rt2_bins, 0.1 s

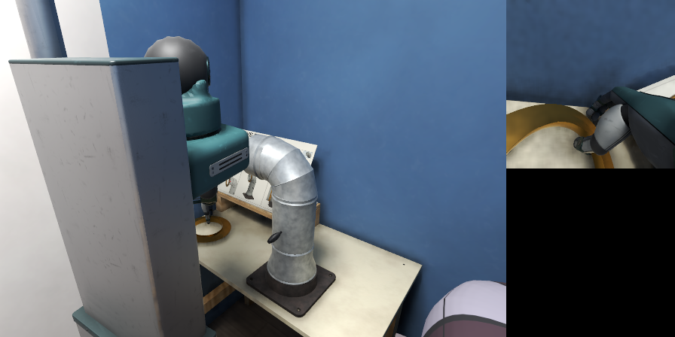R 527 385 18, 7 5 -100, 78 62 8, 46, tips 15 16 124, 21 77 125, 4 77 125. Base. Camera -330 -401 707, 78 50 -37, 53 -85 -2

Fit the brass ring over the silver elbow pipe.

0 128 128 128 128 128 128 133 128 128 128 128 128 128 128 128 128 128 128 128
